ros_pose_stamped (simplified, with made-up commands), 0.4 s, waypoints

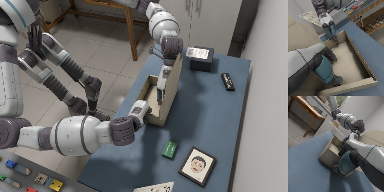R 697 -227 37, 13 33 -94, -6 95 32, 0, tips 21 44 152, 24 72 153, 9 57 76. L 726 -72 23, 1 0 -100, -19 98 0, 65, tips 21 -15 153, 30 -102 155, 6 -100 154. Base. Camera 973 -713 881, -31 55 -78, 91 40 -8
right_pose: {position: {x: 0.6975, y: -0.2268, z: 0.0373}, orientation: {x: -0.021, y: 0.984, z: 0.164, w: 0.069}}
right_gripper: {position: 0.0000}
right_thumb: {thumb_x: 0.0215, thumb_y: 0.0440, thumb_z: 0.1521}
right_index: {index_x: 0.0243, index_y: 0.0717, index_z: 0.1535}
right_middle: {middle_x: 0.0091, middle_y: 0.0572, middle_z: 0.0761}
left_pose: {position: {x: 0.7263, y: -0.0725, z: 0.0229}, orientation: {x: -0.097, y: 0.995, z: -0.002, w: 0.005}}
left_gripper: {position: 0.0653}
left_thumb: {thumb_x: 0.0211, thumb_y: -0.0151, thumb_z: 0.1531}
left_index: {index_x: 0.0300, index_y: -0.1015, index_z: 0.1547}
left_middle: {middle_x: 0.0058, middle_y: -0.1000, middle_z: 0.1544}
base: {forward: 0.0000, left: 0.0000, turn_left: 0.000}

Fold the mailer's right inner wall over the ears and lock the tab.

right_pose: {position: {x: 0.6984, y: -0.2283, z: 0.0618}, orientation: {x: -0.013, y: 0.993, z: 0.107, w: 0.047}}
right_gripper: {position: 0.0005}
right_thumb: {thumb_x: 0.0216, thumb_y: 0.0433, thumb_z: 0.1520}
right_index: {index_x: 0.0244, index_y: 0.0724, index_z: 0.1533}
right_middle: {middle_x: 0.0091, middle_y: 0.0570, middle_z: 0.0769}
left_pose: {position: {x: 0.7265, y: -0.0714, z: -0.0045}, orientation: {x: -0.093, y: 0.996, z: -0.005, w: 0.001}}
left_gripper: {position: 0.0637}
left_thumb: {thumb_x: 0.0239, thumb_y: -0.0181, thumb_z: 0.1538}
left_index: {index_x: 0.0307, index_y: -0.1041, index_z: 0.1553}
left_middle: {middle_x: 0.0055, middle_y: -0.1010, middle_z: 0.1547}
base: {forward: 0.0001, left: -0.0001, turn_left: -0.001}
